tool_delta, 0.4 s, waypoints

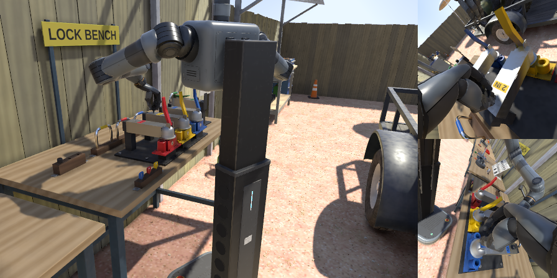R 13 279 1663, -1 100 0, -72 0 -69, 14, tips 17 31 123, 25 62 124, 6 62 125, -14 62 121. L -284 378 1592, 1 100 3, -79 2 -62, 13, tips 17 -32 123, 25 -62 124, 6 -60 125, -13 -55 121. Base. Camera 1437, 1 33 95, 100 -3 0

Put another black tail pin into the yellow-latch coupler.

R501500500500500499499t500500500i500500500m500500500r500500500 L500500518500500500488t503479493i499513496m500510496r500500500 B499500500
